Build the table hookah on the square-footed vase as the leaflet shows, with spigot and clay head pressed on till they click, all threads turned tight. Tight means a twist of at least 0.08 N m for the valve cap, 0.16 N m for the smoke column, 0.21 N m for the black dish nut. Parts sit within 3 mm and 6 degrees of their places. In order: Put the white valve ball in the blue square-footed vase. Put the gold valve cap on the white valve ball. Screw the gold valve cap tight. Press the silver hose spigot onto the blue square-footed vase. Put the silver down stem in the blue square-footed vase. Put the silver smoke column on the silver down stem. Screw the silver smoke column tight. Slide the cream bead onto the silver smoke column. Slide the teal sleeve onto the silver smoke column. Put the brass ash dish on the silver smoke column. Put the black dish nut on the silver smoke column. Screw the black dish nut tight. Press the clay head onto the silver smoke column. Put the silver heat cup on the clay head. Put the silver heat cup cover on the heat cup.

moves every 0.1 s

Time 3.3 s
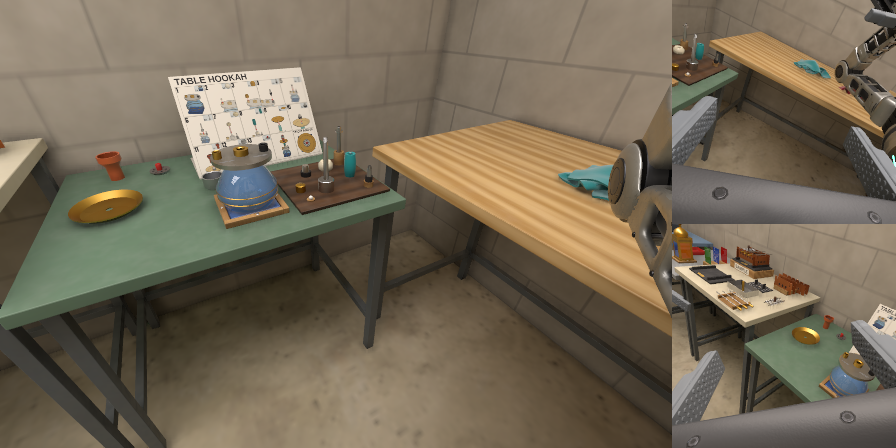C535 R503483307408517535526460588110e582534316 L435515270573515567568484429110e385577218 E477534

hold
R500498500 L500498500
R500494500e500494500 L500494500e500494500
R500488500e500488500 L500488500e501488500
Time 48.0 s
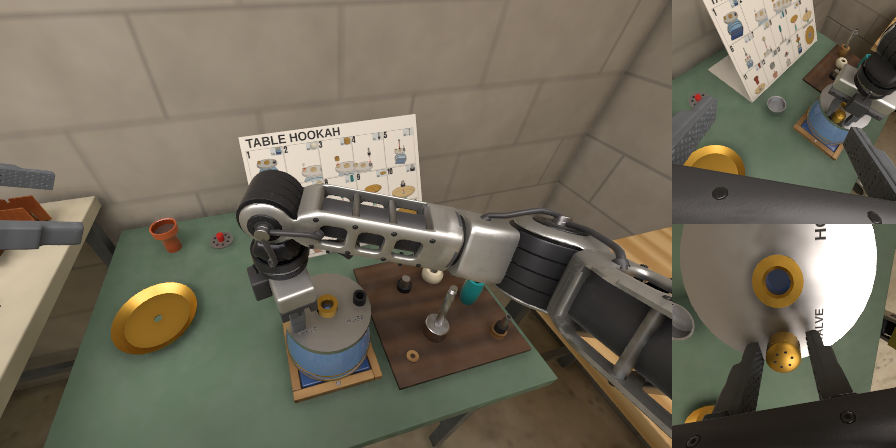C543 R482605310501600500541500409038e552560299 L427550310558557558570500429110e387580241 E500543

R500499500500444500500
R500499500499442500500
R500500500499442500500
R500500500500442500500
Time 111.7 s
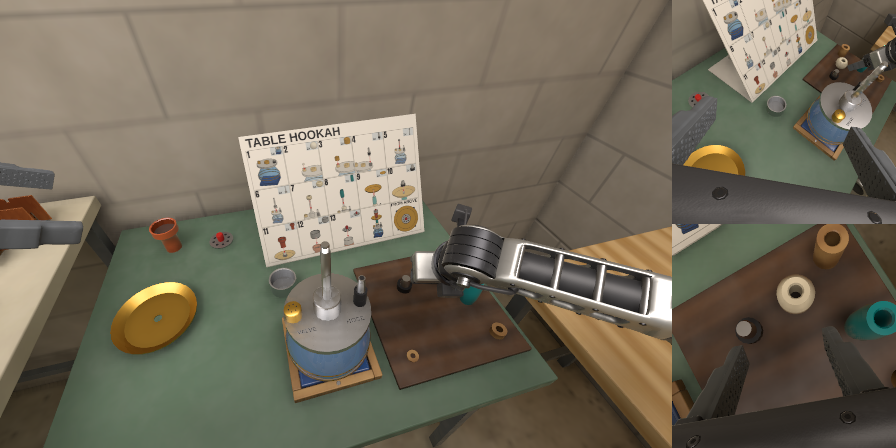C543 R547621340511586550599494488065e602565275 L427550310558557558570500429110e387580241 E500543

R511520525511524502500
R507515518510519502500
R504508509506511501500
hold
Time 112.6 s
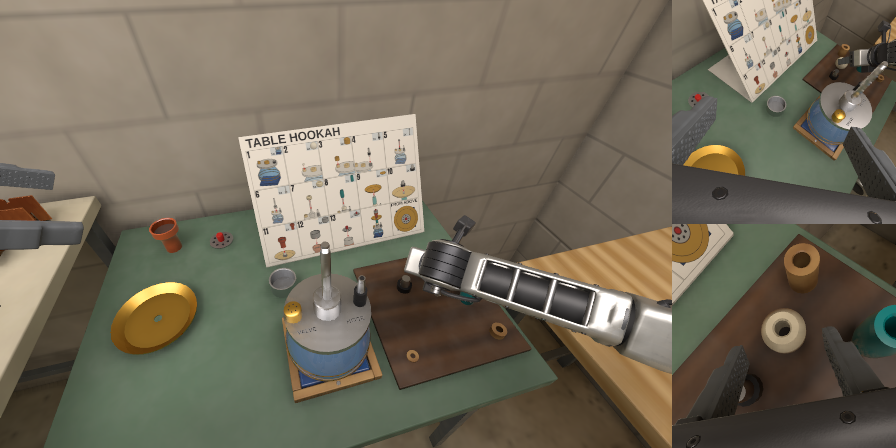C543 R551628348524579556592500460065e595572276 L427550310558557558570500429110e387580241 E500543

R504516512
R505519513
R505516511501500500500
R503512508
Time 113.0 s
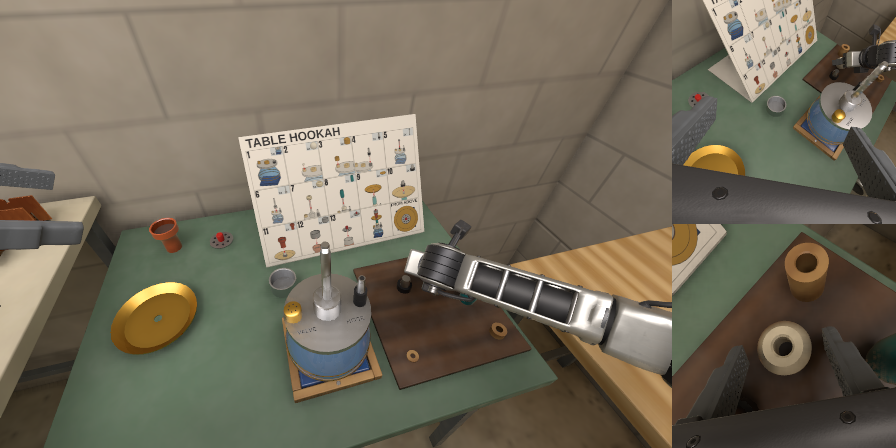C543 R553634353525579556592500460065e593574277 L427550310558557558570500429110e387580241 E500543

R502508505
hold
R500501501
hold
R500500500500500500460
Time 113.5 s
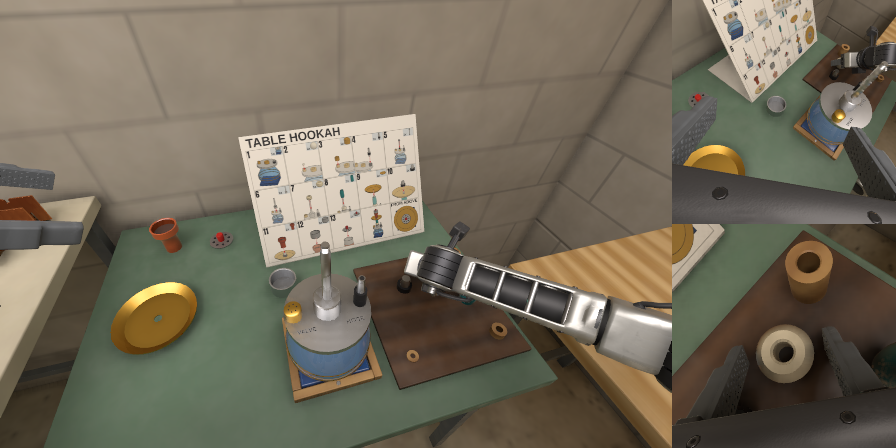C543 R553637354524579556592500460065e592574277 L427550310558557558570500429110e387580241 E500543

R500499500500500500460
R500499500500500500460
R500500500500500500490
R500500500500500500490
R500500500500500500490
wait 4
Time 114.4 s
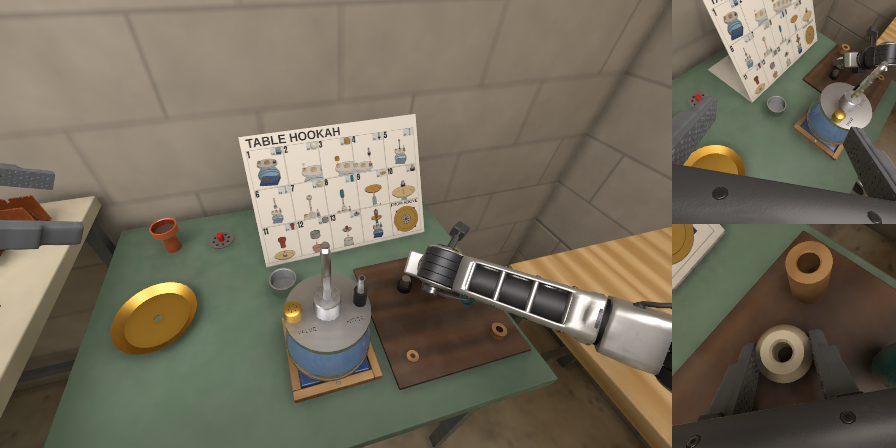C543 R553637354524579556592500460044e592574277 L427550310558557558570500429110e387580241 E500543

R499491500500494500500
R496481499500487500500
R490470496500480500500
R483464492500474500500
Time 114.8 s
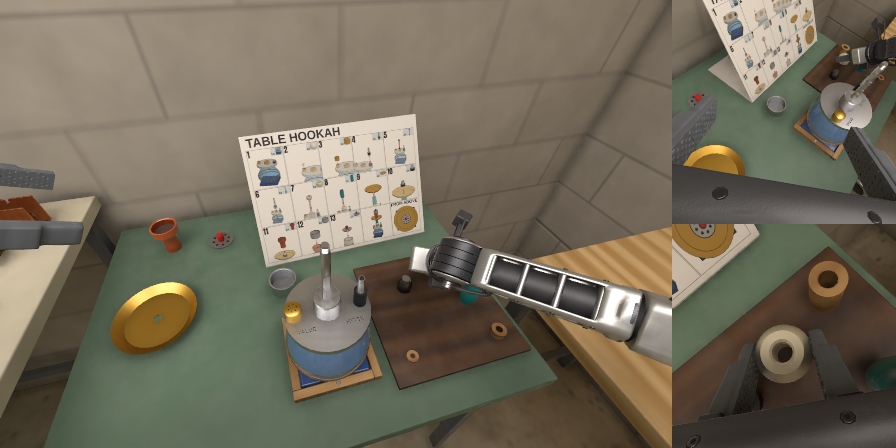C543 R550627353511579560598500481044e597570276 L427550310558557558570500429110e387580241 E500543

R478459488500472500500e523474497
R473457484500473500500
R470456481500474500500
R469456480500475500500
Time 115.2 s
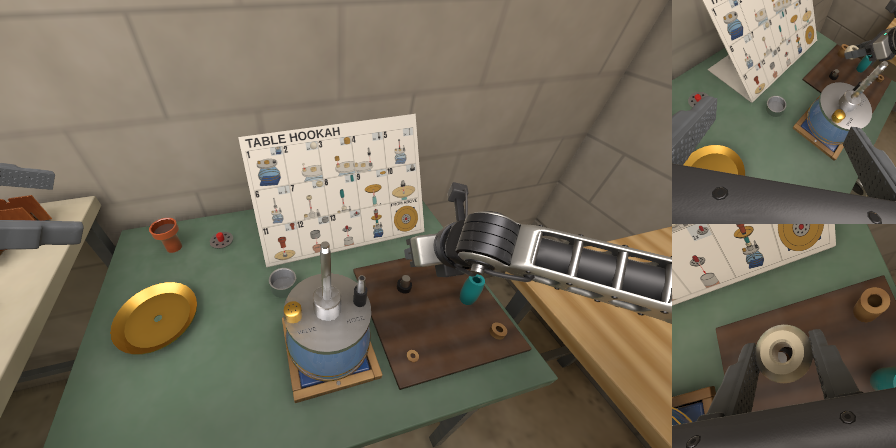C543 R538609346487579560598500521044e606560275 L427550310558557558570500429110e387580241 E500543

R469457479499476500500
R468457479499477500500
R467458478500478500500
R467459477500478500500e497481511
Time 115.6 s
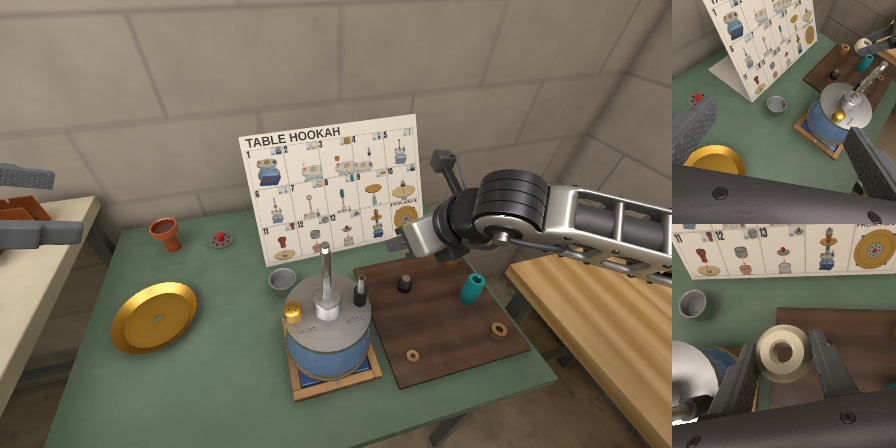C543 R524590336468579552585499553044e607552277 L427550310558557558570500429110e387580241 E500543

R466460477500478501500e496481512
R466460477499477501500e493481514
R466462476499476500500
R466463475500477500500
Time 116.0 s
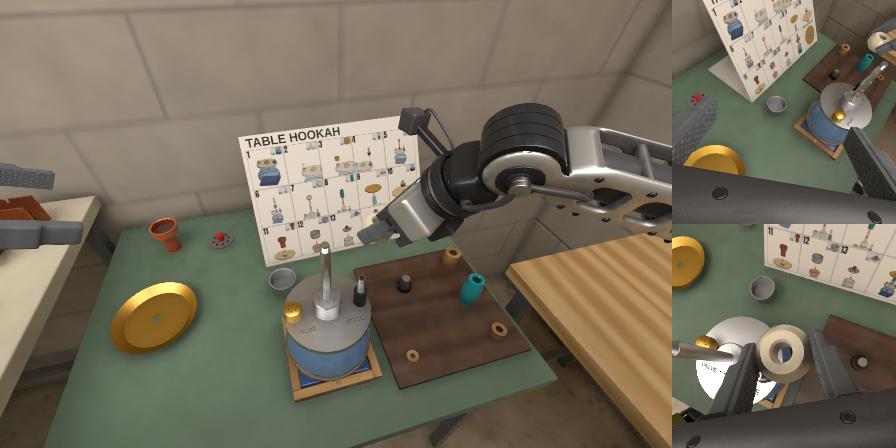C543 R512576327454579540566500576044e604544283 L427550310558557558570500429110e387580241 E500543

R468467476500483500500
R471471478500490500500
R473477480
R475485482500499500500
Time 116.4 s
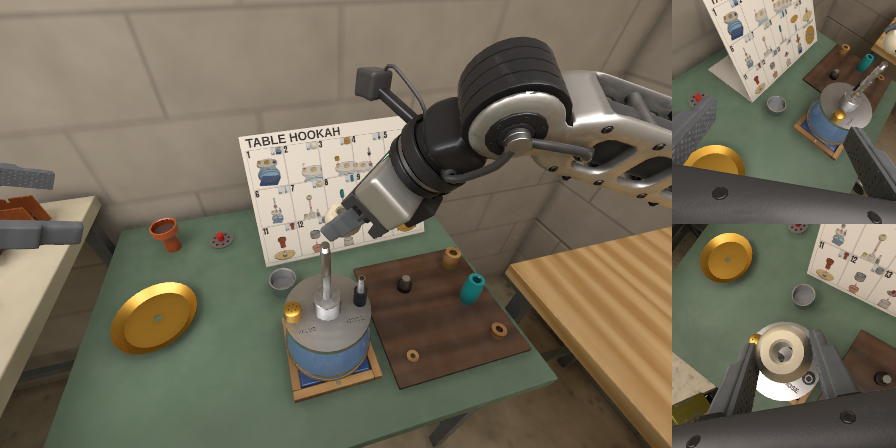C543 R497562317448579532551500586044e596539290 L427550310558557558570500429110e387580241 E500543

R481498487
R489508493
R496508497500500501500
hold
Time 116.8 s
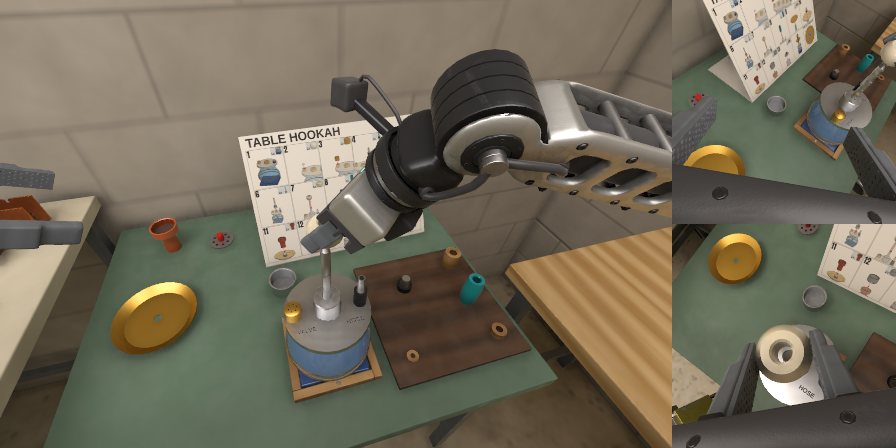C543 R493564314447579532551500586044e592539293 L427550310558557558570500429110e387580241 E500543

hold
hold
R500501500
R500503500
R500505500
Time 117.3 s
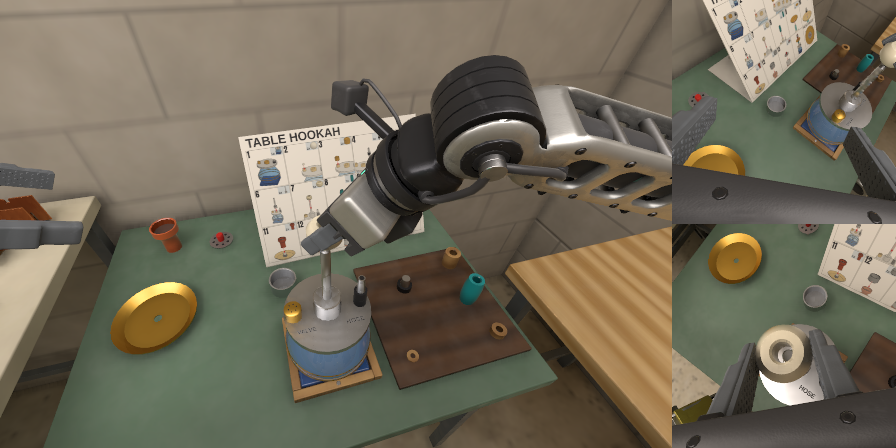C543 R493565314447579532551500586044e592540293 L427550310558557558570500429110e387580241 E500543

R500506500
R500506500
R500506500
R500506500
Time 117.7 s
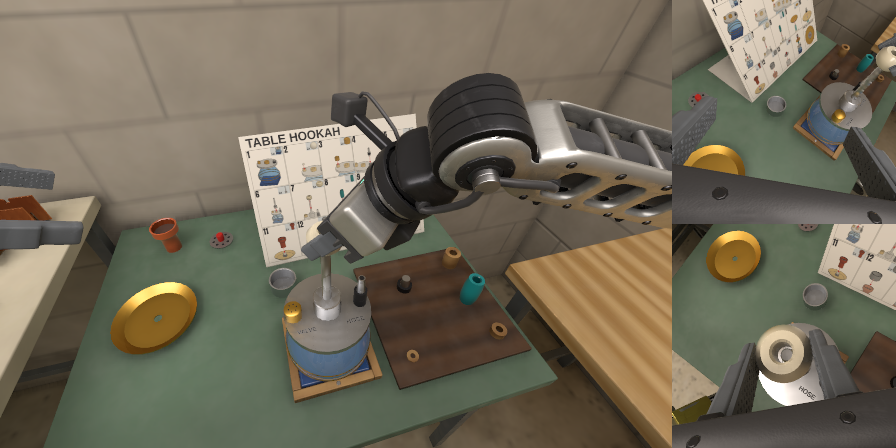C543 R493567314447579532551500586044e592541293 L427550310558557558570500429110e387580241 E500543

R500506500
R500505500
R500504500
hold
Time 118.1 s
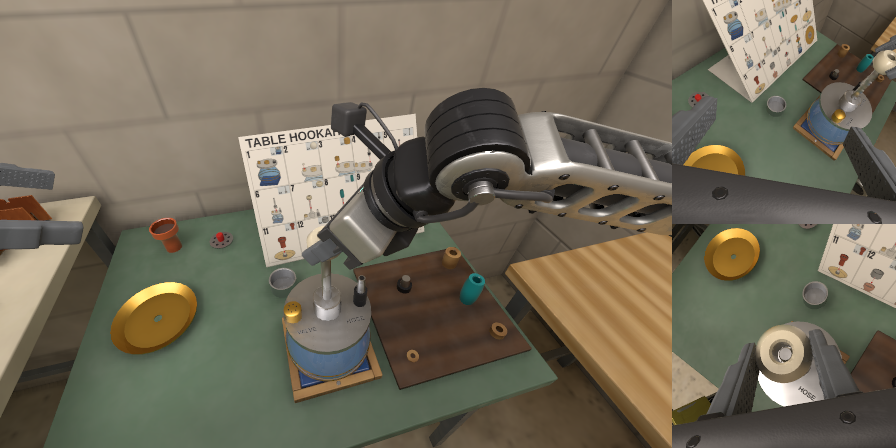C543 R493569314447579532551500586044e592543293 L427550310558557558570500429110e387580241 E500543

hold
hold
R500510500
R500522500
R500530500
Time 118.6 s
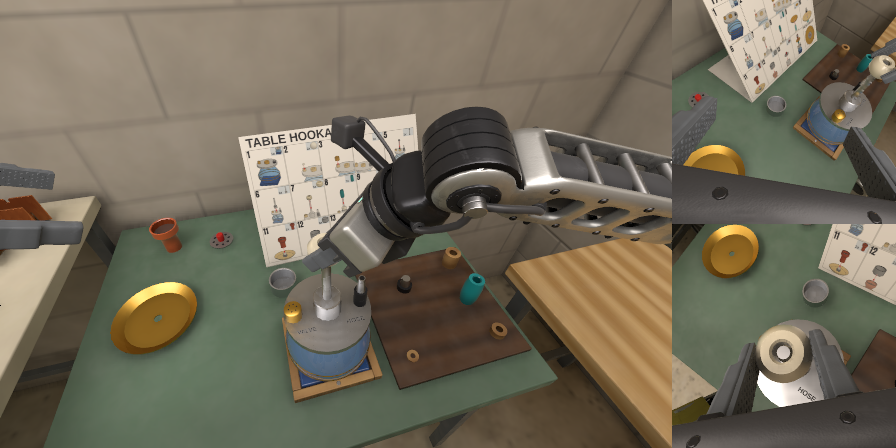C543 R493574314447579532551500586044e593545292 L427550310558557558570500429110e387580241 E500543

R500533500e504515494
R500532500
R500529500
R500524500
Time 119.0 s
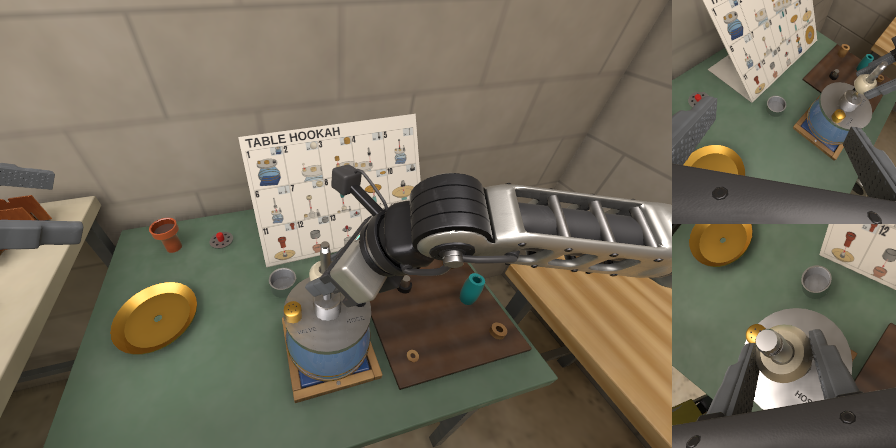C543 R493588314447579532551500586044e593552289 L427550310558557558570500429110e387580241 E500543

R501519500
R500514499
R500510500
R500505500
